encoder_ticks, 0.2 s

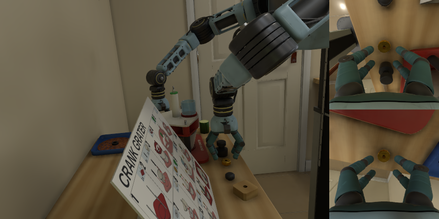R joints 76 34 -115 66 -88 56 -160, 528 -253 34, 0 0 -100, 97 25 0, 42, tips 19 -29 131, 19 29 131, -19 29 131, -19 -29 131. L joints 65 26 -111 107 -123 69 85, 318 58 33, 0 1 -100, 99 -11 -1, 45, tips 18 32 131, 19 -29 131, -19 -30 131, -19 29 130. Torso joints 809. Base. Camera 480 814 414, 2 -96 -27, -99 0 -10
2914,2436,742,2801,1045,2681,224,42,19,-29,131,19,29,131,-19,29,131,-19,-29,131,2789,2349,786,3267,650,2832,3017,45,18,32,131,19,-29,131,-19,-30,131,-19,29,130,809,0,0,2048

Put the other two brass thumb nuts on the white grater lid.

2887,2416,744,2762,1049,2667,209,42,19,-29,131,19,30,131,-19,29,131,-19,-29,131,2771,2340,780,3240,635,2816,3013,38,18,26,130,19,-24,130,-19,-23,130,-19,24,130,809,0,0,2048
